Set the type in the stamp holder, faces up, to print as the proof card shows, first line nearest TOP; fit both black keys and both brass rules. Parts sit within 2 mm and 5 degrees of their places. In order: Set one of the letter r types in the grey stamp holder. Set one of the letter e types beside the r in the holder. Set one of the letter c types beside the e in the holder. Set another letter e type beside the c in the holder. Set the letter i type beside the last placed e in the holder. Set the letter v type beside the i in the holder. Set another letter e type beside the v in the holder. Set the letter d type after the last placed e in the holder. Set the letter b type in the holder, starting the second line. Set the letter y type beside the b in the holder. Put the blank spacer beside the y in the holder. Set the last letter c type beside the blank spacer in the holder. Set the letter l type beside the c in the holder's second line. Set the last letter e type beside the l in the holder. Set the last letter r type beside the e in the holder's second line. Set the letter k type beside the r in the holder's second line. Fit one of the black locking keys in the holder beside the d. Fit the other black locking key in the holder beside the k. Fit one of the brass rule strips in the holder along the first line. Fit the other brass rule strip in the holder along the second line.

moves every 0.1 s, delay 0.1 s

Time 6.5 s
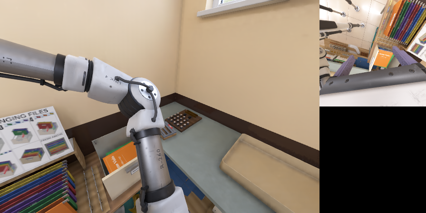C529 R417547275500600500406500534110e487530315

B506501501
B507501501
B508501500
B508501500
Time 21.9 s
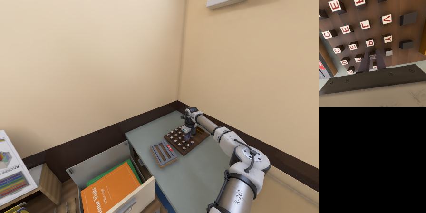C529 R550648393500600500579500561017e574584306

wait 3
R500493500
R499485499
R497475497
R493469493500501500500e503489497
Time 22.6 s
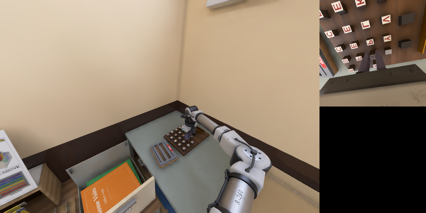C529 R549644393500600500579500561017e575581305

R481473481500503500500e508488490
R469483469500504500500e512492485
R463493462499505500500e512495484
R461497461499507501500
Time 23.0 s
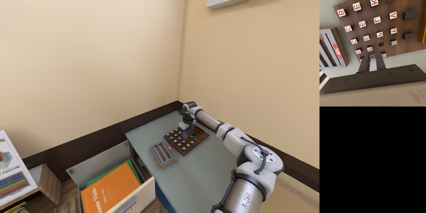C529 R542635385500600501581499559017e578578301

R460501461499508501500
R460501461500507500500
R462501463500505500500
R466502467
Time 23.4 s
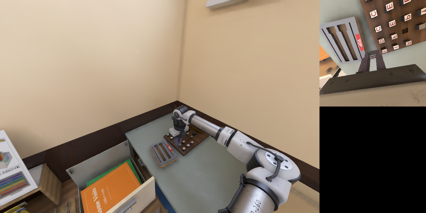C529 R524635367501600501587499549017e582576296

R473503473499502501500
R480503480
R489501490
R496501497
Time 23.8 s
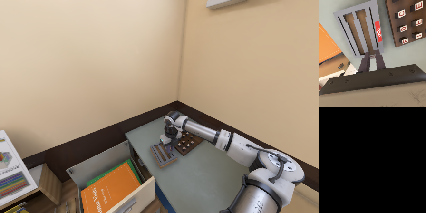C529 R514636356500600500588500547017e582576296

hold
hold
hold
R501502499
R501504499500499500500
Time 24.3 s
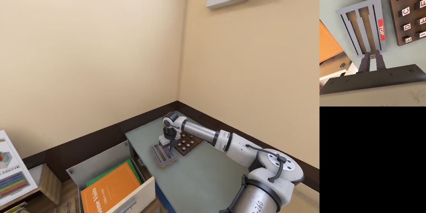C529 R513636356500600500588500547017e582576296

R501505498
R501505499
R501506499
R500506500
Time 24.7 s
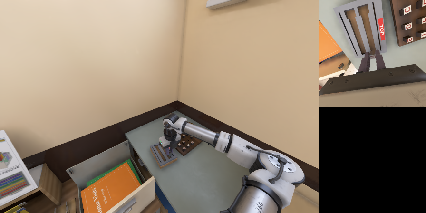C529 R514638355500600500588500548017e582577295

R499506500
R500506500
R500506500
R500506500
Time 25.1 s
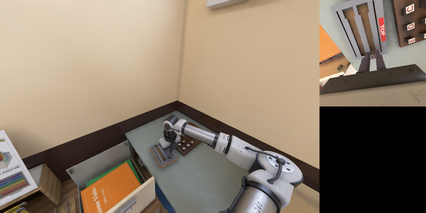C529 R514640355500600500588500548017e582578295

R500506500
R501505499
R501505498
R501505497
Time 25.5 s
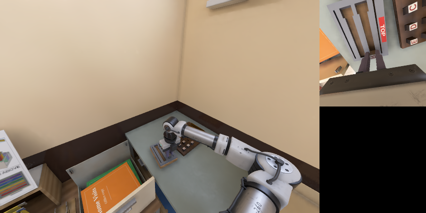C529 R514643355500600500588500548017e582580295

R501504498
R501504499499500500510
R501503499499500500507
R501501499499500500500
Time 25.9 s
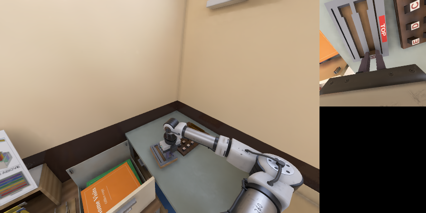C529 R514644355499600500588500548017e583581295

hold
hold
R500500500
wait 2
R500493500
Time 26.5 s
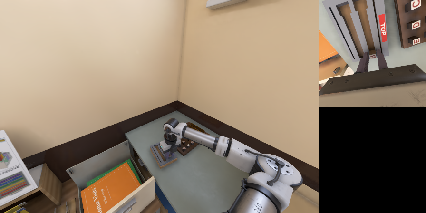C529 R514645355499600499588501548024e583581295

R501486501
R508481505500499500500
R517482511500498500508e503495495
R529491520500494500500
